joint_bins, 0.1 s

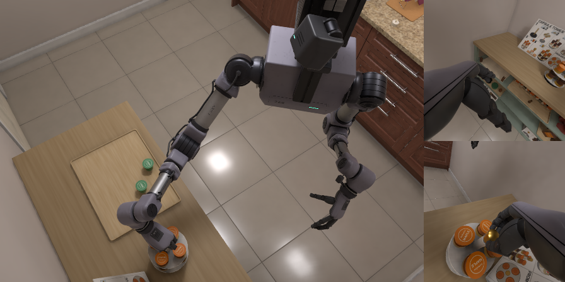R joints 39 27 68 59 -100 -72, 572 -388 195, 0 0 -100, 31 95 0, 24, tips 15 28 124, 22 67 125, 5 67 125, -12 43 56, -28 40 51. L joints -17 -3 140 26 -86 37, 357 142 208, -2 -72 -69, -95 -20 23, 96, tips 15 12 123, 26 -105 124, 5 -106 125, -16 -106 122, -40 -102 103. Torso joints 713. Base. Camera 928 -177 1614, -49 -7 -87, -18 98 2

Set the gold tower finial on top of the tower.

111 130 152 116 149 174 23 128 128 128 128 128 128 128 128 128 128 128 128 128 128 128 128 128 128 128 128 128 255 128 128 128 128 128 128 128 128 128 128 128 128 128 128 128 128 128 128 128
